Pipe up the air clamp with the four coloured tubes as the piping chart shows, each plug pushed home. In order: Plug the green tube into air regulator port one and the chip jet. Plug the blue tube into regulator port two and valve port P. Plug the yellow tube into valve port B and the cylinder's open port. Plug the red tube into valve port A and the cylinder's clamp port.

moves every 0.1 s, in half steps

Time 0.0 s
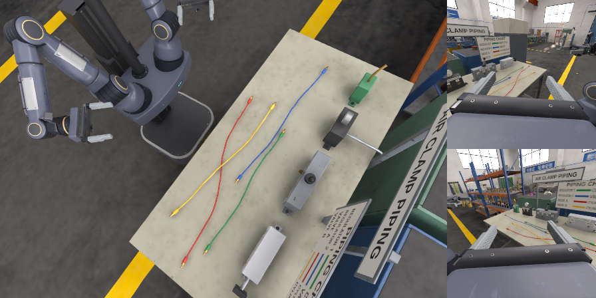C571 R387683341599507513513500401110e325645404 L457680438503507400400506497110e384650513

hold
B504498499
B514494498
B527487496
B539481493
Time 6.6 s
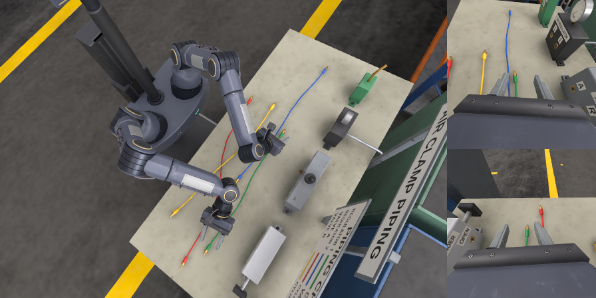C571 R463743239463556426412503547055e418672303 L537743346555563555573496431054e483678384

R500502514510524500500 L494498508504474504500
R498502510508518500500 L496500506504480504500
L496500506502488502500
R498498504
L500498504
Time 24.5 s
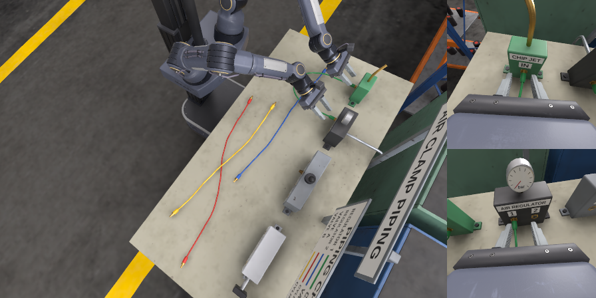C571 R584745366561558446434500425040e481671388 L619748408570559461451500413040e551669491

R440474480496538494500 L490474524496466492500
R440478474494538496500 L490478528498466492500
R438482474494538496500 L488478528498466492500
R438486474494538496500 L488478530498468494500
R436488474494540498503 L488482532498466494503
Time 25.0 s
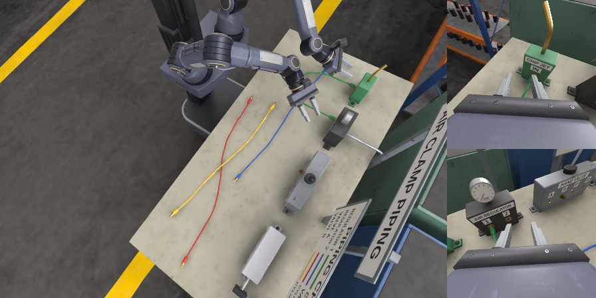C571 R569740359542552426413501452040e479666392 L617742415583553482479500402040e547666487

R436490472496540498500 L488484534500466494500
R436492472498540498505 L486486534500466496505
R438494472498538500500 L488488536500466498500
R436494472498538500507 L488490538500466498507
R436496472500538500500 L486494538500466500500
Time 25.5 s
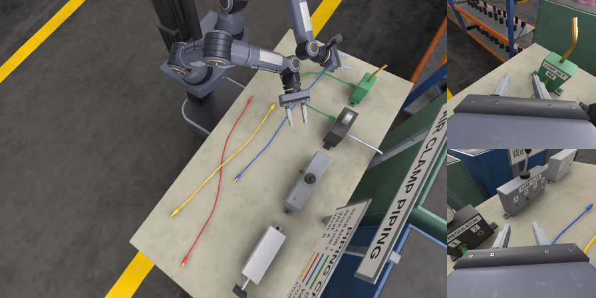C571 R552738352514550414401501485047e479666393 L614739424586550509510500401047e544666482

R436498472502538500500 L486496538500466502500
R436500474502538500500 L486498538500466502500
R438502474504538500503 L488500538500466504503
R438504476506538500500 L486502538498466504500
R438504476506538500500 L486504538498466504500
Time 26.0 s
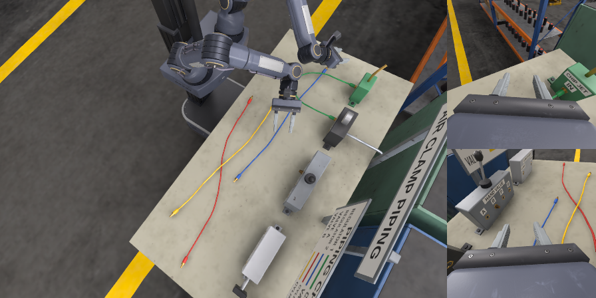C571 R536739345484553417402501520050e478666391 L611739434578553534540500409050e544668479

R440506476506538498500 L486506536498468506500
R440508476508538498500 L488508536496466508500
R440510478510538498500 L488512534494466506500
R442510478508538496500 L488514532494468506500
R444512478508538494500 L488516530494470506500
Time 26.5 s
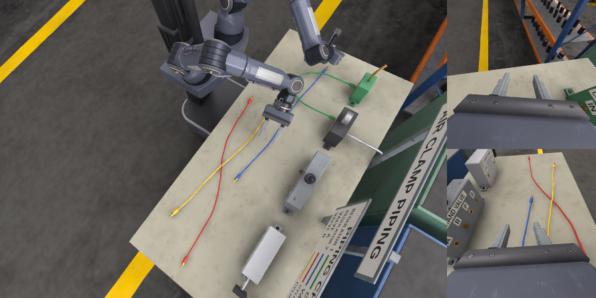C571 R520741338458559431415501552050e476668386 L608742443561559553566500425050e546671477

R452516482508532496500 L490516524496474506500
R468514488506522496500 L492514514496480504500
R484510496502512498500 L496508506498488502500
R492504500500506500500 L498502504
hold
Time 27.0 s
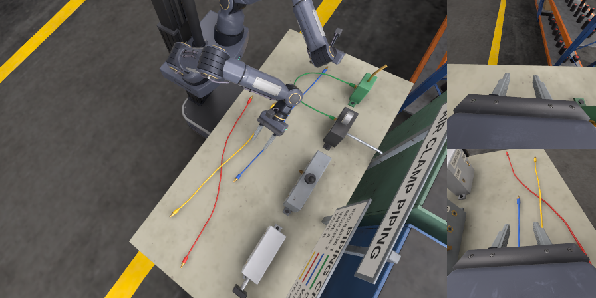C571 R513745335448563442426500567050e475670383 L606745446550562560577500436050e548674476

hold
hold
B500496500
B500483501
B500467501
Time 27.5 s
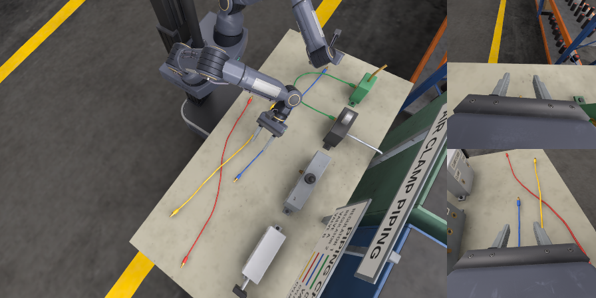C571 R511744333448562442426500567050e474671381 L604745444550562560577500436050e546674474

B499454501
B499450501
B499456502
B500469501
B500487500
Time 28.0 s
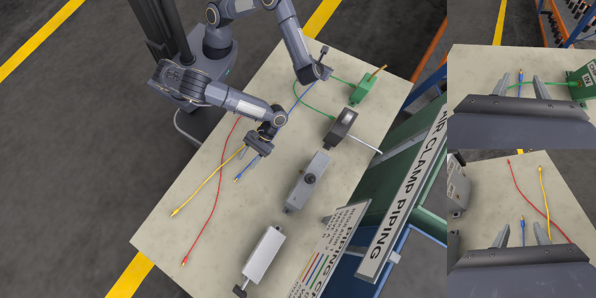C571 R498745315448563442425500567050e461671363 L591744426551562560577500436050e533674456

hold
hold
hold
hold
hold
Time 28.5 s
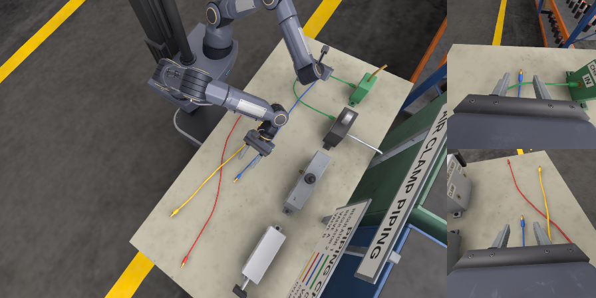C571 R499745315448563442425500567050e461671363 L591745427550562560577500436050e533674456

hold
hold
R494504496500500500492 L506508510500500500492
R486514488500500500484 L514518520500500500484
R476530478 L524538534
R468544470500500500476 L530556540500500500476
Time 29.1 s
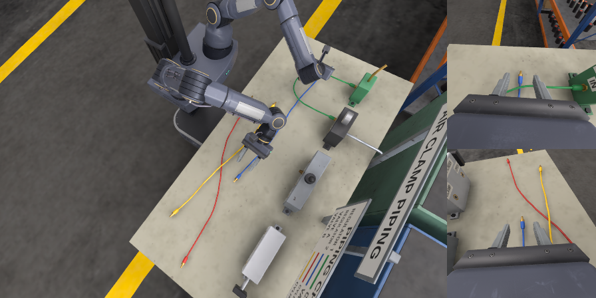C571 R496748313448563442425500567050e460671361 L594749430550562560577500436044e535675457

R468554468 L528570538
R474556474 L518568524
R484550486 L506552510498500500500
R490540494 L498534500
R496526498 L492514494
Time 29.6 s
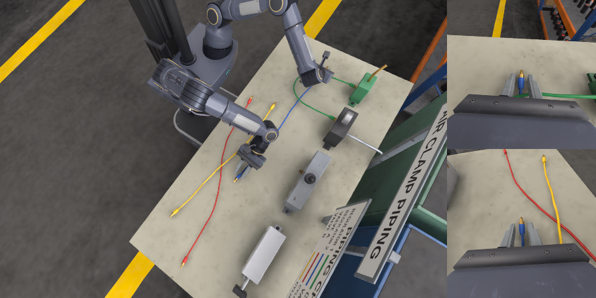C571 R491762307448563442425500567026e461677357 L599764435550562560577500436026e539682457

R496518500 L492504494
R498510502 L492498494
R500506502
hold
L498500500
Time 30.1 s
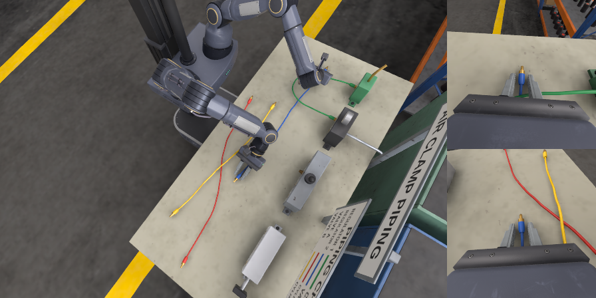C571 R490765307448563442425500567026e462678356 L598765434550562560577500436026e539683456

R498498502500500500474 L498500500500500500474
hold
hold
hold
hold
hold
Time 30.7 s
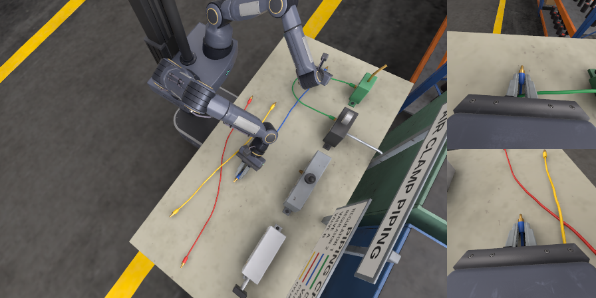C571 R490765307448563442425500567012e462678356 L598765434550562560577500436012e539683456

hold
hold
R500478500500496498500 L492478506
R500456500502494498500 L486456508
R502442502504486496500 L484440506500506498500
R504446502508480494500 L484444504502512498500
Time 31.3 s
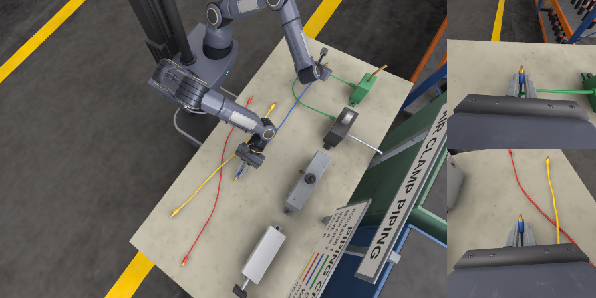C571 R491756307454565440421500561012e457673358 L595756435552562559575499434012e537677459

R506444502510472492500 L484440502504518496500
R508444502512468494500 L484440500506524496500
R510442504512466494500 L482438496506526496500
R510442504512466494500 L478438492504526494500
R512442504512464494500 L476438486504526494500
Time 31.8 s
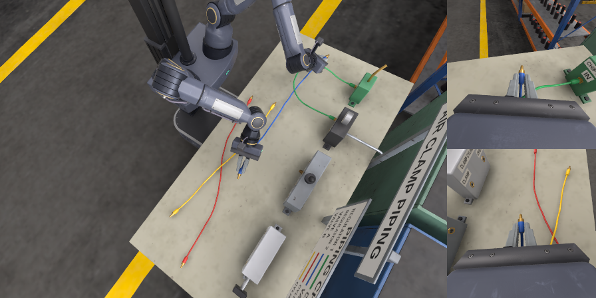C571 R494742307476574437406500535012e442661361 L590740433567557548559500419012e529665466

R512440506512464496500 L474438482504528496500
R516442508510464498500 L472438476502530496500
R518440508508462498500 L466438472502530496500
R520440508506462498500 L462440462502532496500
R522442510504464500500 L460442452500534496500
